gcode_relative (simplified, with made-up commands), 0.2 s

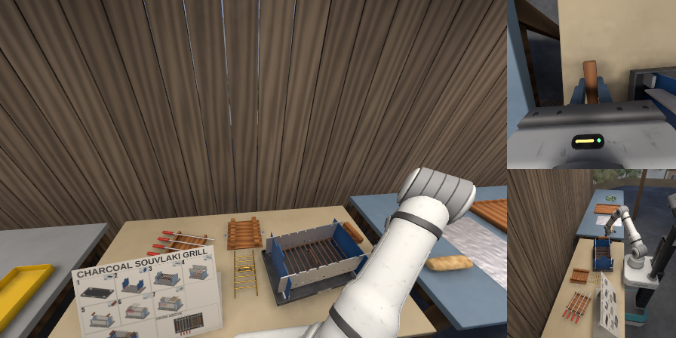R 352 -447 49, -15 -2 -99, -16 99 1, 21. Base. Camera 13 142 799, 84 -8 -54, -9 -100 0

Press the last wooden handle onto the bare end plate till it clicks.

G91 G1 X0.3 Y3.9 Z44.3 A0.0 B0.0 C0.0 S0.0
